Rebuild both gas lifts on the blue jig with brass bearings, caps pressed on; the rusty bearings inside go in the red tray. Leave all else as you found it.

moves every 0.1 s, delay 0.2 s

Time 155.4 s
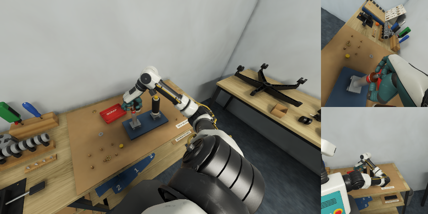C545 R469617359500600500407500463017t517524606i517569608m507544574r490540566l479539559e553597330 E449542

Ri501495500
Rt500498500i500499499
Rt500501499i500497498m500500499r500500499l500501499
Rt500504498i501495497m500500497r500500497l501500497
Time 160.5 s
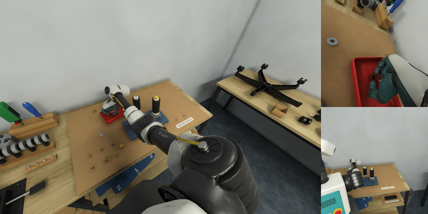C545 R423656380500600500400500491012t518528607i518564608m507546563r490543556l478542551e491602319 E449542

Rm500498507r500499504l500499503
Rm500498507r500498507l501497504
R500497498m500499507l501499505
R500494498m500500505r500500504
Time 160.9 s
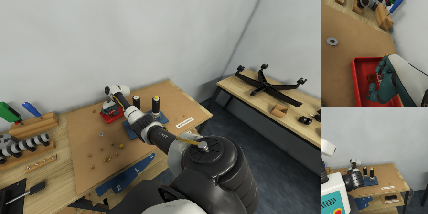C545 R423656380500600500400500491018t517524607i517569608m507545565r490542557l478541552e491602319 E449542

R500490498r500500502l500500503
R501484499r500500502
R499476499500502500500l500500502
R494465500500506500500l500500502
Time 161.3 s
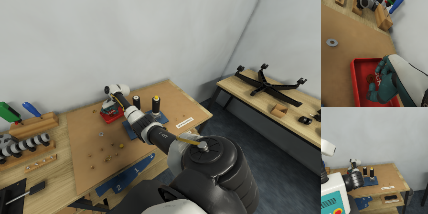C545 R423655380500600500400500491018t517524607i517569608m507543573r490541563l479540557e491602319 E449542

R488458501500511500500r500499501
R482459502500515500500
R477464503500517500500r500499501
R475468504500518500500
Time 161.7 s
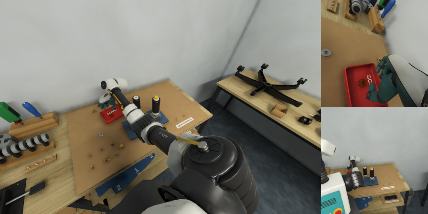C545 R421642381500600500400500500018t517524607i517569608m507544574r490541565l478539560e490602319 E449542

R475470505500518500500
R474469504501518500500
R474469504501516500500
R479474503501511500500
